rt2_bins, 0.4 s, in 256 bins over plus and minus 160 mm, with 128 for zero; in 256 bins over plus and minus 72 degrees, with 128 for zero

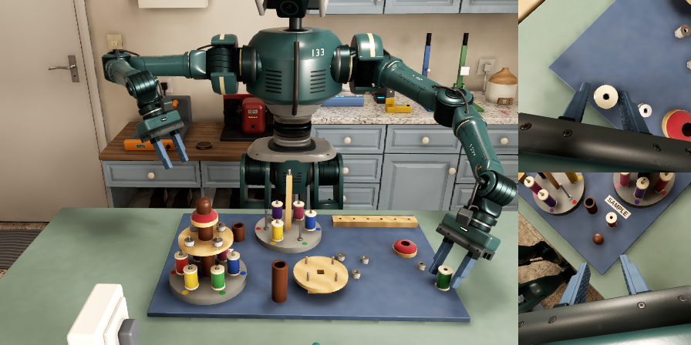R 382 -313 190, 27 39 -88, 82 -57 0, 45. L 647 299 42, 25 -43 -87, -87 -50 0, 43. Base. Camera 1435 -66 643, -91 -3 -42, -3 100 -1

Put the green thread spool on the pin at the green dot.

0 128 128 128 128 128 128 150 128 128 128 128 128 128 245 128 128 128
